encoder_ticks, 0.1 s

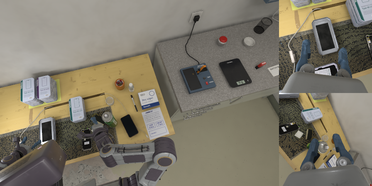R joints 151 36 73 134 57 3 111, 374 -73 1113, 72 33 -61, 69 -24 69, 36. L joints 146 91 33 116 48 7 83, 417 364 913, 64 -19 -74, -45 -88 -16, 72. Torso joints 430. Base. Camera 181 -273 1913, 34 -8 -94, -26 -97 -1
3762,2455,2876,3574,2696,2087,3308,36,3710,3080,2424,3371,2592,2126,2987,72,430,0,0,2048

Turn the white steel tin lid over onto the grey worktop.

3739,2501,2871,3574,2632,2145,3135,36,3670,3092,2376,3360,2472,2208,3058,72,431,0,0,2048
